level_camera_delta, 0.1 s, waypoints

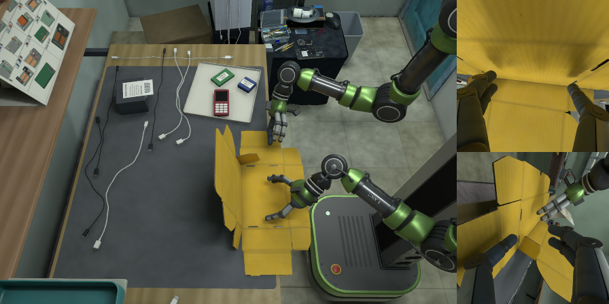R 151 1027 656, -14 33 -93, 25 -90 -36, 49, tips 0 -34 146, 12 32 147, -12 32 147. L 131 1051 443, -72 68 16, -15 7 -99, 116, tips 0 67 146, 12 -66 147, -12 -66 147. Base. Camera 1890, -1 86 51, 100 1 0

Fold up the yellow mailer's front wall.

R537502512492501494499t500501500i500500500m500500500 L493498476498495486504t500502499i500498499m500499500 B500500500
